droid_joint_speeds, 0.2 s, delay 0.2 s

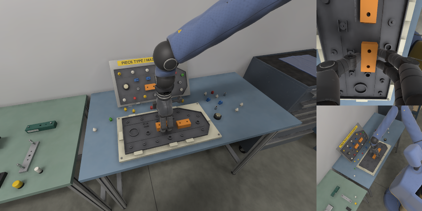R joints 123 19 -127 127 -53 13 -1, 575 -42 57, -1 0 -100, -98 -22 2, 30, tips 0 -28 176, 15 25 178, -15 25 178. Torso joints 641. Head -2 43. Camera 139 -6 595, 73 -2 -68, -3 -100 0

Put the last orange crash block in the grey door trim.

[-0.02, 0.00, -0.01, 0.01, 0.00, -0.03, 0.00, 0.90, 0.000, 0.000, 0.000, 0.000, 0.000, 0.000, 0.000, 0.000, 0.000, 0.000, 0.00, 0.00]
